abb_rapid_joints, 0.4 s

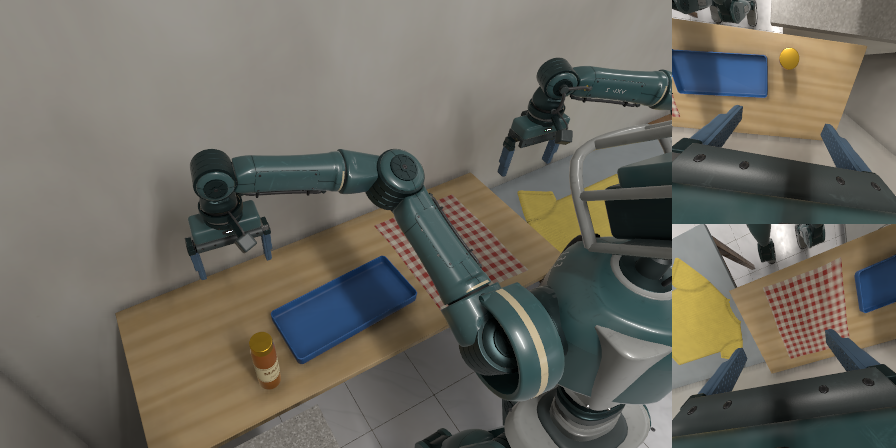R joints 124 31 -96 99 -60 97 -111, 405 -102 322, 0 0 -100, 0 100 0, 110. L joints 114 6 80 75 68 103 94, 368 568 329, 0 0 -100, 0 100 0, 110. Torso joints 463. Base. Camera -195 590 998, 64 -25 -73, -37 -93 -1
T_ROB_R: MoveAbsJ [123.8,31.0,-95.9,99.3,-59.5,96.8,-111.2], vmax, fine, tool0;
T_ROB_R: g_MoveTo 110.0;
T_ROB_L: MoveAbsJ [114.3,5.7,79.8,75.4,67.9,102.7,94.0], vmax, fine, tool0;
T_ROB_L: g_MoveTo 110.0;
Set_torso [463.2];
Set_base [0.0,0.0,0.0];

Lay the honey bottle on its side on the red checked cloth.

T_ROB_R: MoveAbsJ [123.9,30.7,-95.8,99.4,-59.4,96.8,-110.9], vmax, fine, tool0;
T_ROB_L: MoveAbsJ [114.4,6.0,79.8,75.3,67.9,102.6,93.9], vmax, fine, tool0;
Set_base [13.1,-20.9,-1.3];
